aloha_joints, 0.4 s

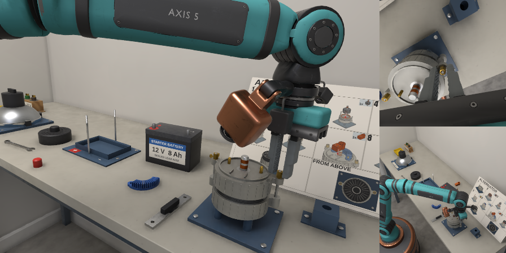R joints 38 11 83 0 85 145, 621 -441 130, 0 0 -100, -5 -100 0, 16. Base. Camera 214 -583 318, 71 65 -29, 69 -72 5
[0.666, 0.195, 1.454, -0.001, 1.490, 2.525, 0.15, 0.000, 0.000, 0.000]

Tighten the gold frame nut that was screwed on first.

[0.663, 0.193, 1.395, -0.001, 1.552, 2.228, 0.15, 0.000, 0.000, 0.000]
